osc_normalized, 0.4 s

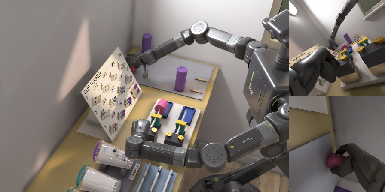R 582 -597 835, -6 -66 -75, 100 -10 1, 42, tips 15 18 124, 23 76 125, 5 74 125, -9 41 61, -21 40 55. L 536 35 917, -16 -53 -83, 18 81 -55, 0, tips 21 -44 80, 17 -51 125, 6 -43 75, -10 -40 67, -22 -39 60. Base. Camera 669 1136 2029, -8 -77 -63, -100 6 6

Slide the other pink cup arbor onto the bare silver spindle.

[-0.003, 0.015, 0.105, 0.016, 0.000, 0.000, 0.44, 0.000, 0.000, 0.000, 0.000, 0.000, 0.000, 0.002, -0.001, -0.006, 0.000, 0.006, -0.022, -0.003, 0.006, -0.014, 0.000, 0.000, 0.000, 0.000, 0.000, 0.000, 1.00, 0.000, 0.000, 0.000, 0.000, -0.004, 0.006, 0.000, 0.000, 0.000, 0.000, 0.000, 0.000, 0.000, 0.000, 0.000, 0.000, 0.000, 0.000]
